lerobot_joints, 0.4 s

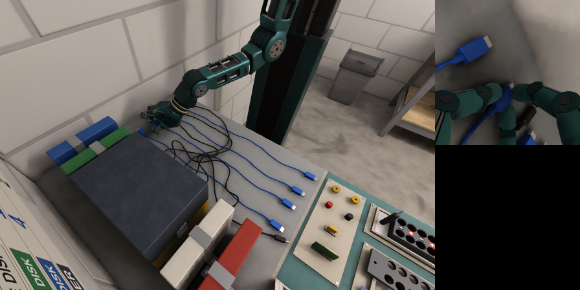R joints 23 0 82 -5 -41 109, 423 -261 20, 7 -75 -65, -84 -40 38, 16, tips 0 -16 152, 13 7 152, -15 9 153. Torso joints 771. Base. Camera 740 236 542, -53 -36 -77, -59 81 3
{"j1.pos": 23.3, "j2.pos": 0.4, "j3.pos": 82.4, "j4.pos": -5.4, "j5.pos": -41.0, "j6.pos": 109.5, "grip.pos": 11, "thumb_x.pos": 0.0, "thumb_y.pos": -16.1, "thumb_z.pos": 152.4, "index_x.pos": 12.5, "index_y.pos": 7.2, "index_z.pos": 152.0, "middle_x.pos": -15.5, "middle_y.pos": 8.9, "middle_z.pos": 152.6, "t1.pos": 771.1, "forward.pos": 0.0, "left.pos": 0.0, "turn_left.pos": 0.0}

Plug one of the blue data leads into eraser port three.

{"j1.pos": 23.3, "j2.pos": 0.5, "j3.pos": 82.1, "j4.pos": -5.5, "j5.pos": -41.2, "j6.pos": 109.6, "grip.pos": 0, "thumb_x.pos": 0.0, "thumb_y.pos": -0.1, "thumb_z.pos": 145.4, "index_x.pos": -1.3, "index_y.pos": -0.7, "index_z.pos": 142.7, "middle_x.pos": 3.0, "middle_y.pos": -2.4, "middle_z.pos": 142.2, "t1.pos": 771.0, "forward.pos": 0.1, "left.pos": 0.0, "turn_left.pos": 0.0}
